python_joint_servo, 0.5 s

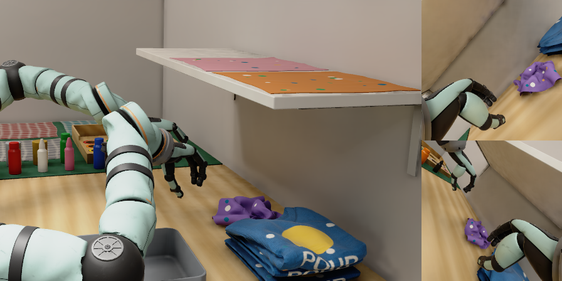R joints 96 48 -42 108 74 -90 72, 652 -21 896, 31 16 -94, 83 44 35, 32, tips 13 17 104, 18 62 105, 4 61 106. L joints 126 79 -89 113 68 -72 100, 689 200 893, 39 0 -92, -92 -1 -39, 29, tips 12 -19 105, 17 -60 105, 3 -60 106. Torso joints 51. Base. Camera 327 -1025 1232, 34 91 -23, 94 -34 3
right.servo_j([1.682, 0.838, -0.729, 1.892, 1.284, -1.576, 1.264])
right.gripper.move(0.032)
right.move_thumb(0.013, 0.017, 0.104)
right.move_index(0.018, 0.062, 0.105)
right.move_middle(0.004, 0.061, 0.106)
left.servo_j([2.192, 1.374, -1.558, 1.974, 1.193, -1.263, 1.743])
left.gripper.move(0.029)
left.move_thumb(0.012, -0.019, 0.105)
left.move_index(0.017, -0.060, 0.105)
left.move_middle(0.003, -0.060, 0.106)
torso.move(0.051)
base.move(0.000, 0.000, 0.000)

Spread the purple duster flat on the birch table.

right.servo_j([1.644, 0.883, -0.701, 1.874, 1.373, -1.505, 1.108])
right.move_middle(0.004, 0.061, 0.105)
left.servo_j([2.201, 1.064, -1.625, 1.636, 1.272, -1.365, 1.855])
left.move_thumb(0.013, -0.019, 0.105)
